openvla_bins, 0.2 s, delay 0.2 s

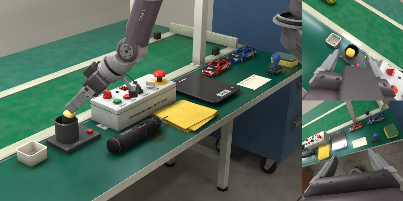R 517 -274 1576, -59 51 63, 67 -12 73, 94. L -199 -1 1323, -68 57 46, 24 -42 88, 84. Camera 1459, 0 -90 -43

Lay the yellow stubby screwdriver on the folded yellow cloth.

128 128 128 128 128 128 255 120 138 134 128 127 130 174
